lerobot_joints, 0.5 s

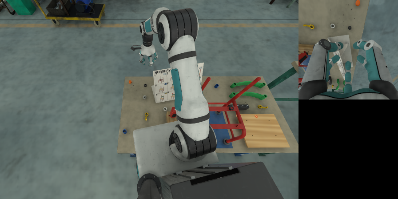R joints -3 45 81 0 54 65, 684 38 332, -1 0 -100, 47 -88 0, 53, tips 0 -35 147, 33 -11 147, 20 28 147, -21 28 147, -33 -11 147. Torso joints 806. Base. Head -12 62. Camera 6 174 1033, 46 -10 -88, -21 -98 0
{"j1.pos": -3.5, "j2.pos": 45.1, "j3.pos": 81.5, "j4.pos": -0.1, "j5.pos": 53.9, "j6.pos": 65.4, "grip.pos": 34, "thumb_x.pos": 0.0, "thumb_y.pos": -34.6, "thumb_z.pos": 146.8, "index_x.pos": 32.5, "index_y.pos": -10.5, "index_z.pos": 147.1, "middle_x.pos": 20.3, "middle_y.pos": 28.1, "middle_z.pos": 146.7, "ring_x.pos": -20.7, "ring_y.pos": 27.8, "ring_z.pos": 146.7, "little_x.pos": -32.9, "little_y.pos": -10.6, "little_z.pos": 146.8, "t1.pos": 805.6, "forward.pos": 0.0, "left.pos": 0.0, "turn_left.pos": 0.0, "pan.pos": -12.1, "tilt.pos": 62.0}

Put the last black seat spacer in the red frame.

{"j1.pos": -5.5, "j2.pos": 59.1, "j3.pos": 76.3, "j4.pos": -0.2, "j5.pos": 44.3, "j6.pos": 73.3, "grip.pos": 35, "thumb_x.pos": 0.0, "thumb_y.pos": -35.1, "thumb_z.pos": 146.7, "index_x.pos": 33.9, "index_y.pos": -11.1, "index_z.pos": 147.1, "middle_x.pos": 21.3, "middle_y.pos": 29.0, "middle_z.pos": 146.7, "ring_x.pos": -20.8, "ring_y.pos": 28.3, "ring_z.pos": 146.7, "little_x.pos": -33.0, "little_y.pos": -10.5, "little_z.pos": 146.8, "t1.pos": 805.6, "forward.pos": 0.0, "left.pos": 0.0, "turn_left.pos": 0.0, "pan.pos": -11.9, "tilt.pos": 62.0}
